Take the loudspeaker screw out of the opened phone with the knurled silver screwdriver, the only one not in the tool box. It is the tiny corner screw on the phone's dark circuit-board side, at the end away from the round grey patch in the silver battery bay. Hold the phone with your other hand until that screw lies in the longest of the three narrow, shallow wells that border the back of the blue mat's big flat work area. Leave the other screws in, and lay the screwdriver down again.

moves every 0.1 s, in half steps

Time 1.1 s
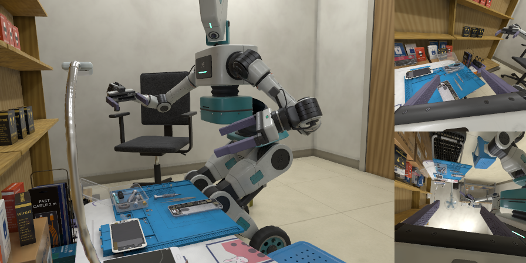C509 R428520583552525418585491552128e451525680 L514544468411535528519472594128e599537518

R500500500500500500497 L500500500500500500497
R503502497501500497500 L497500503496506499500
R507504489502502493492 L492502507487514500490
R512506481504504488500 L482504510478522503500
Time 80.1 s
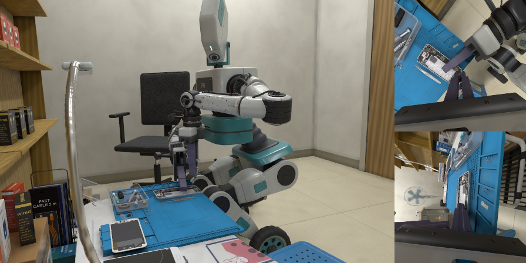C509 R485590496513534407495594534000e473568634 L494581507500600500539500592009e558520468

L500506500
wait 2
L500506500500480500500
L500506500500460500500
L500506500502452499500
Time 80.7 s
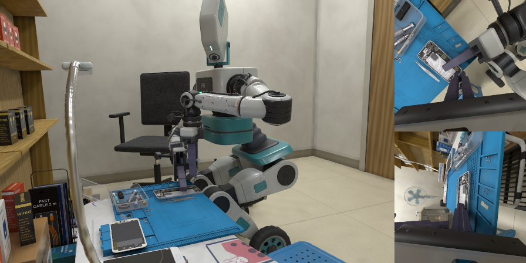C509 R485590496513534407495594534000e473568634 L494581507500600500525500597009e558520468

L500506500502452499500
L500506500499452498500
L500506500499452498500
L500506500500452500500
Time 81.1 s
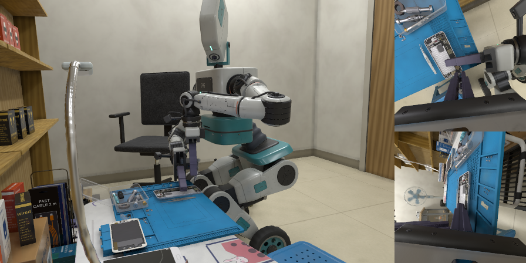C509 R485590496513534407495594534000e473568634 L494581507500600500490500599009e558521468

L500506500500452500500
L500506500500452500500
L500506500500452500500
L502506499500452500500
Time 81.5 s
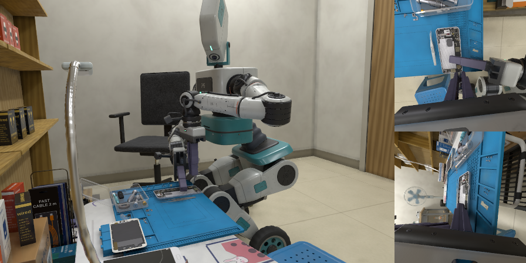C509 R485590496513534407495594534000e473568634 L494581508500600500456500590009e558521468

L500506500500452500500
L500506500500452500500
L500506500500452500500
L500506500500452500500
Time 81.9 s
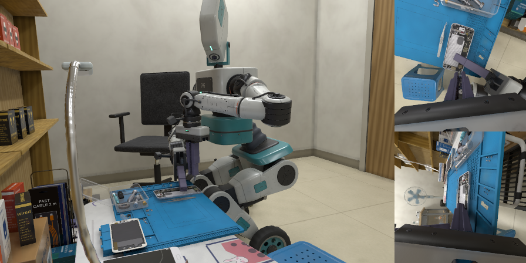C509 R485590496513534407495594534000e473568634 L494581508500600500427500569009e558522468

L500506500502452499500
L500506500502452499500
L500506500500450500500
L500506500499450498500
